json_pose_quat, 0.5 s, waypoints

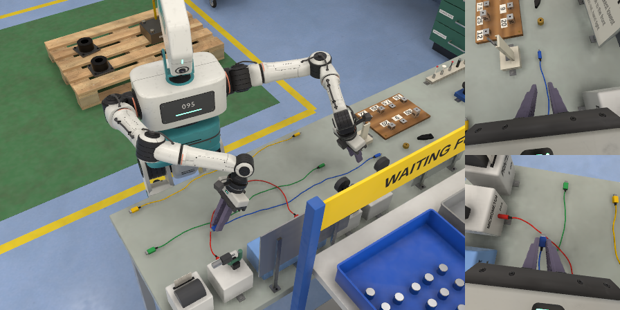R 511 -34 58, 7 -41 -91, -99 -17 0, 18. L 416 573 69, -7 42 -91, 99 15 -1, 30. Base. Camera 1463 -343 1412, -65 25 -71, 37 93 -1
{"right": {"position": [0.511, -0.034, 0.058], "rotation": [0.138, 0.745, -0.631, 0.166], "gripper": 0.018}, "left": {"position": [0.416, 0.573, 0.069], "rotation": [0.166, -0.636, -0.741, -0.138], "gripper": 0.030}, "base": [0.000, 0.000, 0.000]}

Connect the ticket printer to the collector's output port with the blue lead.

{"right": {"position": [0.525, -0.122, 0.065], "rotation": [0.138, 0.743, -0.634, 0.165], "gripper": 0.000}, "left": {"position": [0.416, 0.583, 0.057], "rotation": [0.166, -0.636, -0.740, -0.142]}}
